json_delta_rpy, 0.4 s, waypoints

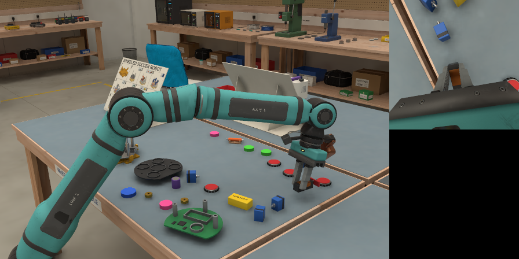R 811 -391 55, -26 3 -96, 10 100 0, 23. Base. Camera -100 -1189 670, 52 78 -34, 82 -57 -4

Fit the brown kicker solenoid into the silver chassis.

{"arm": {"position": {"x": -11.4, "y": 24.6, "z": 127.8}, "rotation": {"roll": 1.3, "pitch": -1.4, "yaw": 5.5}, "grip": 0.00}, "base": {"forward": 0.0, "left": 0.1, "turn_left": 0.0}}
